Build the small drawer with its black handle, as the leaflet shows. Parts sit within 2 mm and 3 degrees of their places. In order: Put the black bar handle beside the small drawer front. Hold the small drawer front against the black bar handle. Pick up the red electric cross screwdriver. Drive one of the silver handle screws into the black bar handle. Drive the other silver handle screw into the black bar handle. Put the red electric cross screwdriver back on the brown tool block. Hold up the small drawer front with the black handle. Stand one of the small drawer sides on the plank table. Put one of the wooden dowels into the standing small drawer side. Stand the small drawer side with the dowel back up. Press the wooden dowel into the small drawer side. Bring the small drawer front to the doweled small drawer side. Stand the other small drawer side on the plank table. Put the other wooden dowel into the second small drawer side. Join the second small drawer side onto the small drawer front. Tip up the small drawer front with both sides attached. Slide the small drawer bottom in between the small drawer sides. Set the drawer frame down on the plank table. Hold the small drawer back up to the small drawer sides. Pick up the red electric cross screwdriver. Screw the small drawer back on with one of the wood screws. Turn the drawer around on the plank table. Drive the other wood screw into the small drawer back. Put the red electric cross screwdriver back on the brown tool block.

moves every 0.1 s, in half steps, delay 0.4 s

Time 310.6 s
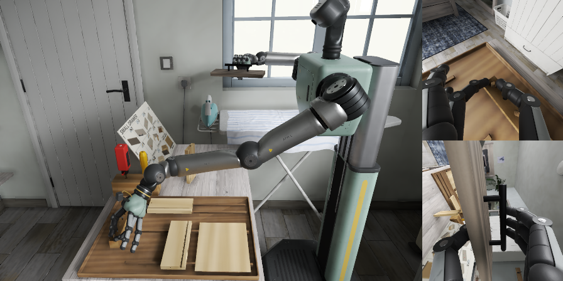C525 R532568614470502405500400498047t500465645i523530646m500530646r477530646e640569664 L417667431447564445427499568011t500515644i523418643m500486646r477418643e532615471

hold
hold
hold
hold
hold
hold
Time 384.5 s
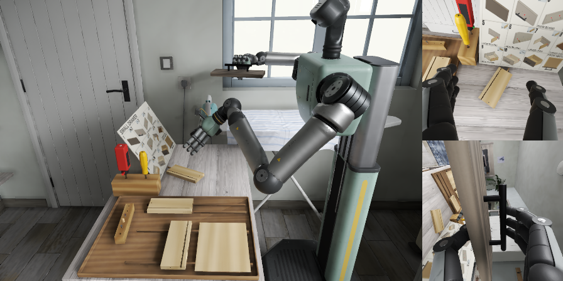C525 R532569614470502405500400498047t500466645i523531647m500530646r477530646e640568664 L474628534425566505504497600121t500571645i523431646m500432646r477431647e545629454

L485498502471520501500t500504500i500501500m500502500r500501500
L484500500471520499500t500501501i500504500m500504500r500504500
L486500499473522498500t500502500i500502500m500501500r500502500
L488502500473522498500t500496499i500502500r500502500
L488500500473522498500t500497500m500501500
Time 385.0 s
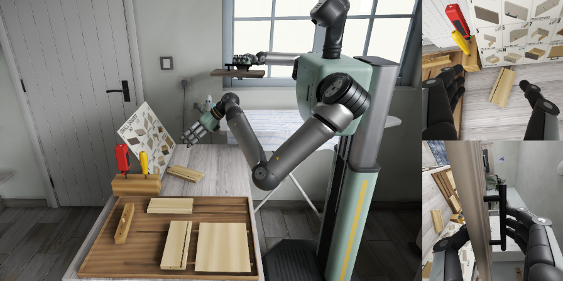C525 R532569614470502405500400498047t500466645i523531647m500530646r477530646e640568664 L472625535426567501520520596101t500561645i523441647m500442646r477440647e544629459

L487500501473522498500t500500499m500500501
L487502498472522496500t500501500
L487502498472522496500t500496500i500502500m500502500r500502500
Rr500480494 L488502500474522495500t500499500i500501500m500499500r500499500
L488502500474524495500t500499500i500499500m500499500r500501500
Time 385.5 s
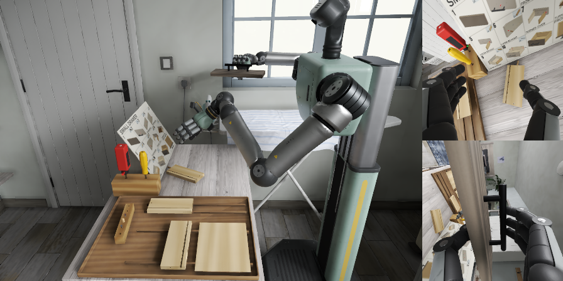C525 R532568614470502405500400498047t500466645i523531647m500530646r477530646e640568664 L467626535428569499540544581099t500560645i523443647m500443647r477442647e543629464

L490504499475524494500i500499500m500499500
L490504499475524494500
L490504499475524494500t500499500
L490504499474524492500
L490504499474524492500
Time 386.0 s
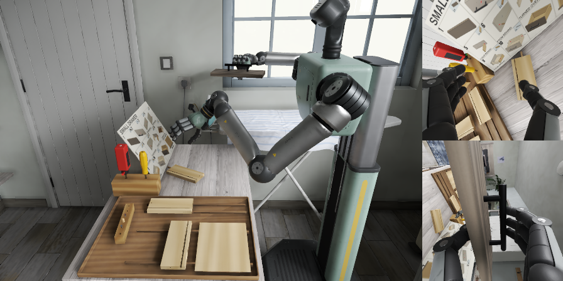C525 R532569614470502405500400498047t500466645i523531647m500530646r477530646e640568664 L464627536431572496557558558098t500559645i523443647m500443647r477443647e543628469

L491504501477524493500
L492506498479524492500
L493506500478526490500
L493506500478526490500
L493506500479526492500
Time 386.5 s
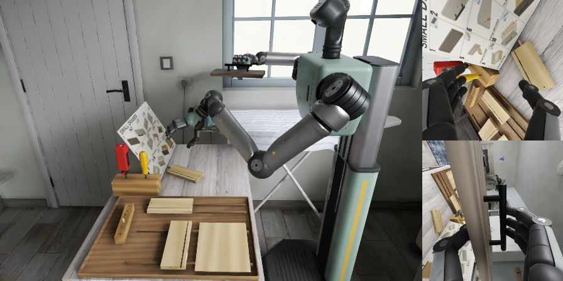C525 R532569614470502405500400498047t500466645i523531647m500530646r477530646e640568664 L460630536435576494573564525097t500559645i523443647m500443647r477443647e543627475

L493508497478528490500
L495508499479528489500e497488530
L496508500482526490500
L496508500482528490500
L495508499482528490500
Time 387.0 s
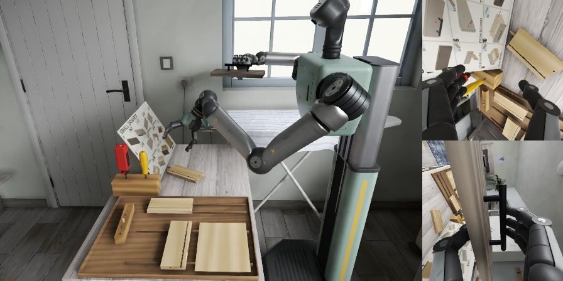C525 R532569614470502405500400498047t500466645i523531647m500530646r477530646e640568664 L458632536441581493581558491097t500559645i523443647m500443647r477443647e543626481

L496508500482528490500
L496510500482530490500
L497512502483530487500
L498510501484528489500
L498510501487530489500
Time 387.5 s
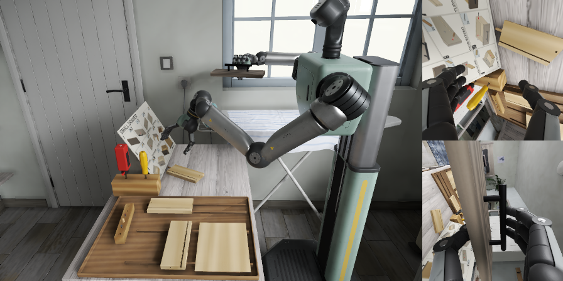C525 R532569614470502405500400498047t500466645i523531647m500530646r477530646e640568664 L456636537448585493580545460097t500559645i523443647m500443647r477443647e542623487

L498510501487530489500
L500512500486530488500
L500512500487532487500
L498512501488532488500
L499512503489530490500
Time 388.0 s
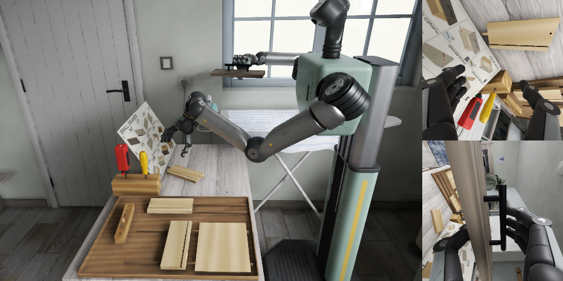C525 R532569614470502405500400498047t500466645i523531647m500530646r477530646e640568664 L455640538456589494568529432097t500559645i523443647m500443647r477443647e541620492

Ri500480494 L501512502488532488500
L502512503488534488500
L502512503491532489500
L504512502493532488500
L504512502493534488500
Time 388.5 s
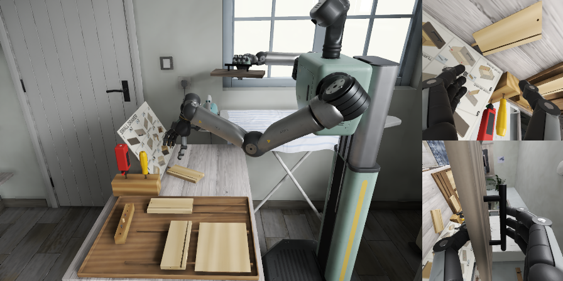C525 R532569614470502405500400498047t500466645i523531647m500530646r477530646e640568664 L455644539465593495546513412097t500559645i523443647m500443647r477443647e538615495

L504514502494532490500
L504512502494532490500
L504512502494534490500e477464500
L505512504496534489500
L507514503496532489500
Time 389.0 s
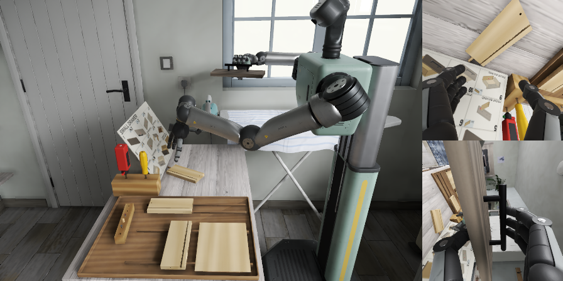C525 R532569614470502405500400498047t500465645i523530646m500530646r477530646e640568664 L455648541474597498517502401097t500559645i523443647m500443647r477443647e535610497

L508512505498534489500
L508512505498534489500
L507514503498534489500
L507514503499534491500
L508512505499534491500
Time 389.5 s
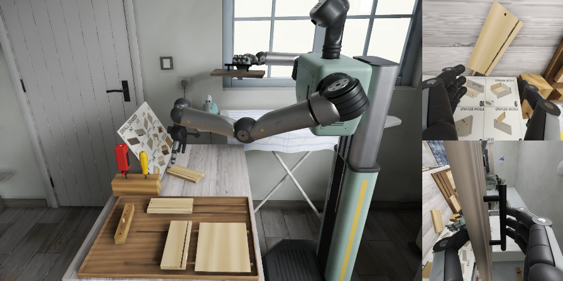C525 R532569614470502405500400498047t500465645i523530646m500530646r477530646e640569664 L456652543484599500484498401097t500559645i523443647m500443647r477443647e530602497

L508510505499528491500e486458504
L507506503499520494500e490468503
L504502500501512497500
hold
hold
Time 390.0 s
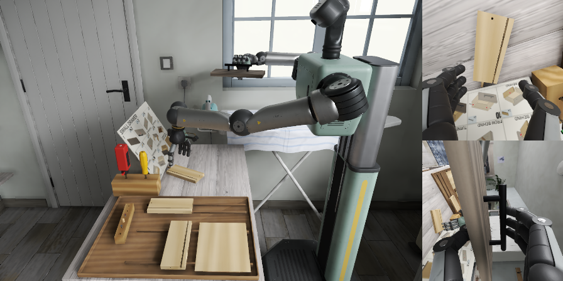C525 R532568614470502405500400498047t500466645i523530646m500530646r477530646e641568663 L458657545494600502454499411097t500559645i523443647m500443647r477443647e526592496

hold
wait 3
L506496499
hold
hold
hold
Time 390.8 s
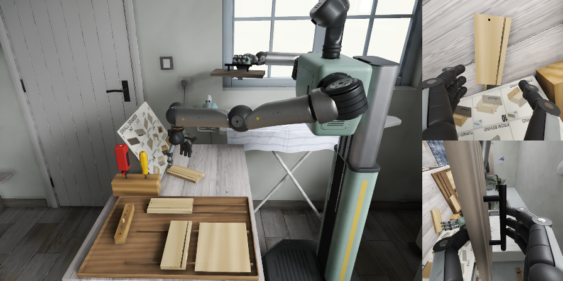C525 R532569614470502405500400498047t500465645i523530646m500530646r477530646e641568663 L458657546495600503449500414097t500559645i523443647m500443647r477443647e526591497

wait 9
L505508497
L506522499
L505536501
L505544501
L505546501502502499500
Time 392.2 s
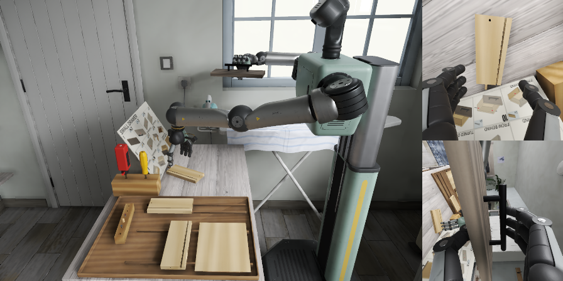C525 R532569614470502405500400498047t500465645i523530646m500530646r477530646e640568663 L458658546495600503449500414097t500559645i523443647m500443647r477443647e526592497

L505540501502502499500
L505534501
L504528500
L503518498
L503510498
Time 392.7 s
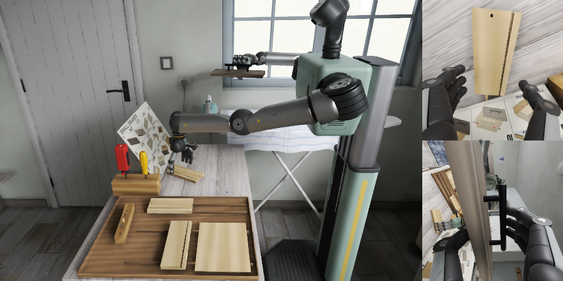C525 R532569614470502405500400498047t500465645i523530646m500530646r477530646e641568663 L459670547496600503449501414097t500559645i523443647m500443647r477443647e527595497

hold
L503500498
hold
L503498498t500497500i500504500m500502500r500503500
Lt500495500i500506500m500504500r500505500
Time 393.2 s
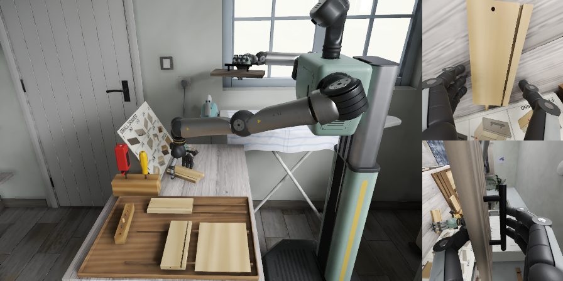C525 R532568614470502405500400498047t500465645i523530646m500530646r477530646e640568663 L459675547496600503449501414097t500559645i523443647m500443647r477443647e528596497

Lr500505500
Li500506501m500504500r500505500
Lt500498500i500506501m500504500r500505500
Lt500498500m500504500r500505500
Lt500497500i500505500m500504500r500505500
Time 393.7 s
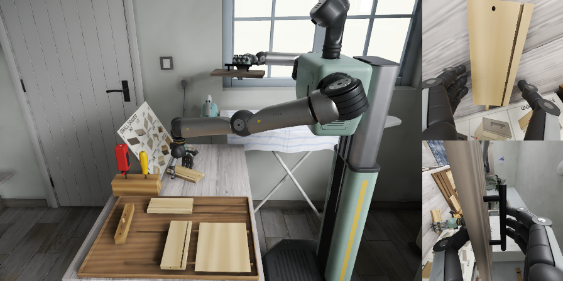C525 R532569614470502405500400498047t500465645i523530646m500530646r477530646e640568664 L459675548496600503449501414091t500555645i523446646m500446647r477447647e528596498

Lt500496500i500505500m500504500r500505500
Lt500496500i500505500m500504500r500505500
Lt500496500i500505500m500504500r500505500
Lt500496500i500506500m500504500r500505500
Li500506500m500504500r500505500
Lt500496500i500506501m500505500r500501500
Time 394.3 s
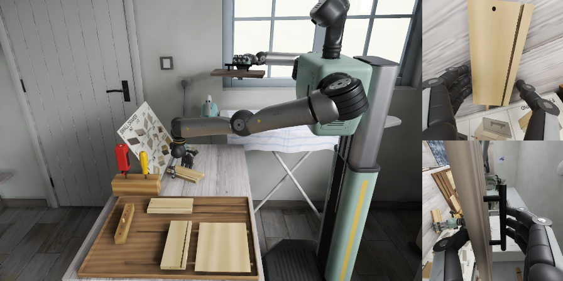C525 R532569614470502405500400498047t500465645i523530646m500530646r477530646e640568664 L459675547496600504449501414081t500552645i523450646m500452647r477455647e528596497

Lt500501500i500506501m500505500r500499500
Lm500505500
Li500505500m500499500
Li500505500m500499500
hold
Li500505500
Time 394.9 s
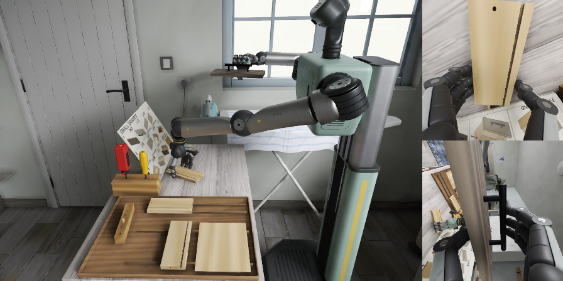C525 R532569614470502405500400498047t500465645i523530646m500530646r477530646e640568664 L459675547496600504449501414074t500550645i523456647m500458647r477458647e528596497

hold
Rm500481495 Li500505500
Li500505500
Li500501500
Lt500484499i500507499m500507499r500507499
Lt500469495i500515498m500515498r500515498
Lt500459490i500522497m500521497r500521497
hold
Lt500460489i500524496m500523496r500523496
Lt500461490
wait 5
L505492497
L509484495
L510472494503500505500
L515462493503498510500
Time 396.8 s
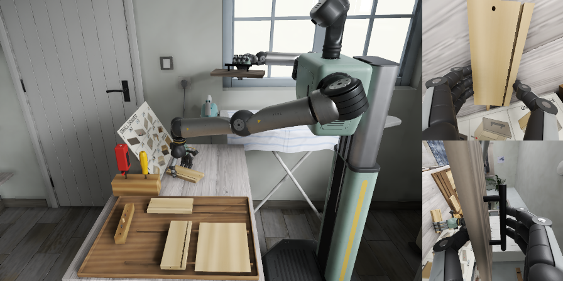C525 R532569614470502405500400498047t500466645i523530646m500530646r477530646e640568664 L459675547496600504449501414068t500545645i523459646m500459647r477459646e528596497

L517460490506498517500
L518458491510498524500e535576477
L518460487512496528500e550586482
L518458487513494529500e557584482
L519460484514494531500e554576470
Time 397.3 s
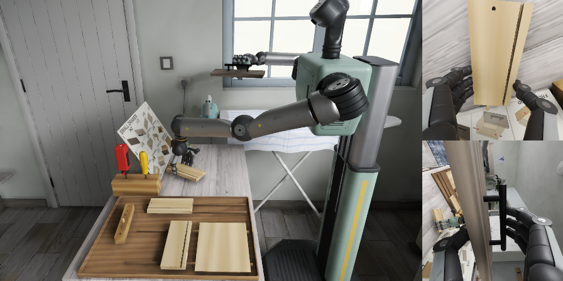C525 R532569614470502405500400498047t500466645i523530646m500530646r477530646e641568663 L460669546490599505449499414068t500545645i523459646m500459647r477459646e531605493

L519462484512496532500e546564452
L518466487512496532500e534554428
L518466487515496533500e518538403
L518470487515498533500e503516381
L518472487515498533500
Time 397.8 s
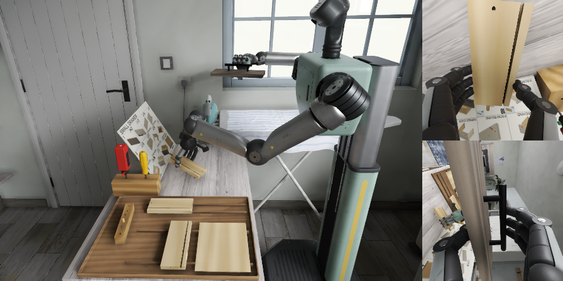C525 R532569614470502405500400498047t500466645i523530646m500530646r477530646e640568664 L464658543462591515454496411068t500545645i523459646m500459647r477459646e546628485

L519476489517498532500
L518480487517498532500
L515484486516498530500
L512486486515498528500
L512488486514500527500
